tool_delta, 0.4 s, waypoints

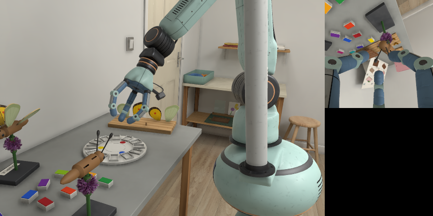R -104 242 721, -38 79 -47, 18 -44 -88, 38, tips 0 -27 146, 23 14 146, -23 14 147. Base. Camera 1299, 1 29 96, 100 -4 0

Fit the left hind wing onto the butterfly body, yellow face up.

R526403438511497544500t500500500i500500500m500500500
